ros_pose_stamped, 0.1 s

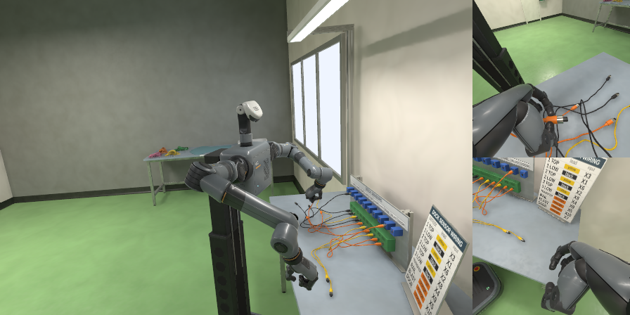R 425 -450 193, -38 17 -91, 89 34 -31, 12, tips 18 26 107, 26 66 109, 6 44 75, -13 40 67. L 307 368 174, 15 48 -86, 92 24 29, 0, tips 15 -34 107, 25 -56 109, 6 -45 64, -14 -42 57. Base. Camera 687 -1325 849, -46 86 -22, 89 45 -9
right_pose: {position: {x: 0.4250, y: -0.4503, z: 0.1932}, orientation: {x: -0.574, y: -0.791, z: 0.043, w: 0.208}}
right_gripper: {position: 0.0122}
right_thumb: {thumb_x: 0.0176, thumb_y: 0.0263, thumb_z: 0.1075}
right_index: {index_x: 0.0257, index_y: 0.0663, index_z: 0.1086}
right_middle: {middle_x: 0.0056, middle_y: 0.0436, middle_z: 0.0751}
right_ring: {ring_x: -0.0131, ring_y: 0.0404, ring_z: 0.0669}
left_pose: {position: {x: 0.3073, y: 0.3680, z: 0.1737}, orientation: {x: -0.563, y: -0.783, z: -0.248, w: 0.084}}
left_gripper: {position: 0.0002}
left_thumb: {thumb_x: 0.0150, thumb_y: -0.0336, thumb_z: 0.1069}
left_index: {index_x: 0.0247, index_y: -0.0558, index_z: 0.1087}
left_middle: {middle_x: 0.0056, middle_y: -0.0448, middle_z: 0.0635}
left_ring: {ring_x: -0.0135, ring_y: -0.0423, ring_z: 0.0567}
base: {forward: 0.0000, left: 0.0000, turn_left: 0.000}

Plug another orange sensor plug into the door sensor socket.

right_pose: {position: {x: 0.4242, y: -0.4498, z: 0.1938}, orientation: {x: -0.574, y: -0.791, z: 0.042, w: 0.208}}
right_gripper: {position: 0.0125}
right_thumb: {thumb_x: 0.0175, thumb_y: 0.0263, thumb_z: 0.1074}
right_index: {index_x: 0.0257, index_y: 0.0667, index_z: 0.1085}
right_middle: {middle_x: 0.0056, middle_y: 0.0437, middle_z: 0.0743}
right_ring: {ring_x: -0.0131, ring_y: 0.0404, ring_z: 0.0676}
left_pose: {position: {x: 0.3066, y: 0.3678, z: 0.1739}, orientation: {x: -0.563, y: -0.785, z: -0.247, w: 0.081}}
left_gripper: {position: 0.0000}
left_thumb: {thumb_x: 0.0190, thumb_y: -0.0426, thumb_z: 0.1029}
left_index: {index_x: 0.0237, index_y: -0.0468, index_z: 0.1037}
left_middle: {middle_x: 0.0056, middle_y: -0.0445, middle_z: 0.0636}
left_ring: {ring_x: -0.0135, ring_y: -0.0433, ring_z: 0.0567}
